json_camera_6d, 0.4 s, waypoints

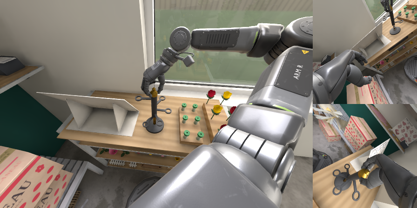R -10 -52 472, 0 69 73, -96 21 -20, 25, tips 14 26 124, 24 66 125, 6 67 125, -10 40 58, -21 41 53. L -430 122 141, 0 69 73, -17 72 -68, 46, tips 15 -16 124, 24 -77 126, 6 -77 125, -10 -40 66, -22 -39 60. Base. Head -35 47. Camera 588, 0 -69 -73
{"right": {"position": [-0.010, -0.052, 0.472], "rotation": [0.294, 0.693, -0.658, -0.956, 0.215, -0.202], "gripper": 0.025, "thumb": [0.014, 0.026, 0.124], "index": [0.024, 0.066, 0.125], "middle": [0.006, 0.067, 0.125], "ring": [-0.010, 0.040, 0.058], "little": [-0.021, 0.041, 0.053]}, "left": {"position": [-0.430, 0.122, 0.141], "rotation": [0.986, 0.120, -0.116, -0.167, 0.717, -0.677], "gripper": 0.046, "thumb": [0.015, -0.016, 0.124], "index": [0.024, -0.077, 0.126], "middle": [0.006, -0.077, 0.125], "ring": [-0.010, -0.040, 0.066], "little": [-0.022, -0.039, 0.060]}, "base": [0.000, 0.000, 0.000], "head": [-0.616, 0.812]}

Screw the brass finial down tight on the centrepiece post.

{"right": {"position": [-0.010, -0.052, 0.470], "rotation": [-0.317, 0.690, -0.650, -0.949, -0.231, 0.217], "gripper": 0.011, "thumb": [0.018, 0.046, 0.119], "index": [0.023, 0.057, 0.122], "middle": [0.006, 0.058, 0.122], "ring": [-0.011, 0.042, 0.056], "little": [-0.021, 0.041, 0.052]}, "left": {"position": [-0.430, 0.122, 0.141], "rotation": [0.986, 0.120, -0.116, -0.167, 0.717, -0.677], "gripper": 0.046, "thumb": [0.015, -0.016, 0.125], "index": [0.024, -0.077, 0.126], "middle": [0.006, -0.078, 0.126], "ring": [-0.010, -0.040, 0.066], "little": [-0.021, -0.039, 0.060]}, "base": [0.000, 0.000, 0.000], "head": [-0.616, 0.812]}
